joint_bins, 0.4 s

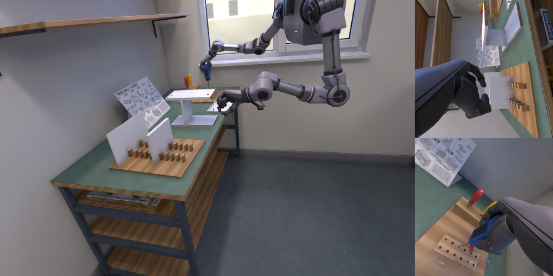R joints 19 49 73 41 -60 4, 529 -654 1025, 1 -5 -100, 96 -28 2, 34, tips 9 20 124, 22 68 125, 5 71 126, -13 72 122, -31 63 109. L joints -15 9 128 34 -45 -81, 479 246 1026, 80 20 -57, -38 90 -21, 6, tips 16 -31 108, 22 -62 110, 5 -43 74, -11 -40 66, -27 -38 59. Torso joints 577. Base. Camera 503 1219 1417, 4 -88 -47, -99 1 -11

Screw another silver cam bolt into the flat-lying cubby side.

128 127 127 127 129 128 51 128 128 128 128 128 128 128 128 128 128 128 128 128 128 128 128 128 128 128 128 128 18 128 128 128 128 128 128 128 128 128 128 128 128 128 128 128 128 128 128 128
